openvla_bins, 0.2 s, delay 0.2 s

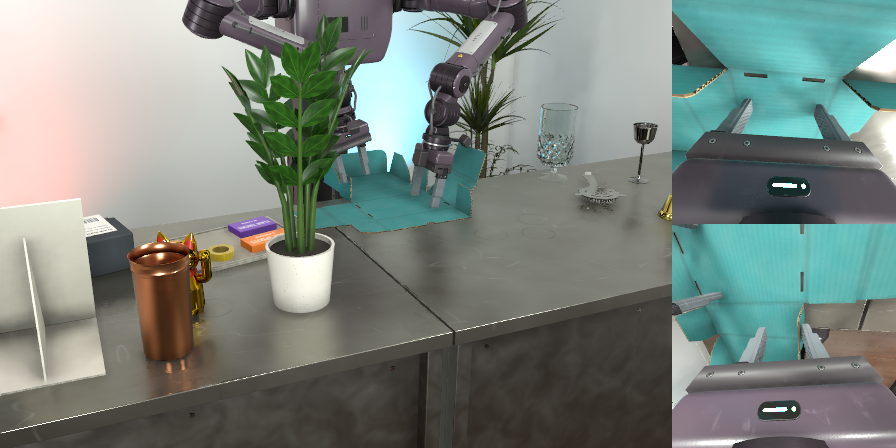R 46 -124 1832, 23 87 43, -89 37 -27, 50. L 216 -67 1819, -17 95 28, 38 32 -87, 90. Base. Camera 603, -1 -93 -36

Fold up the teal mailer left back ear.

135 138 135 128 128 128 82 128 128 128 128 128 128 209 128 128 128
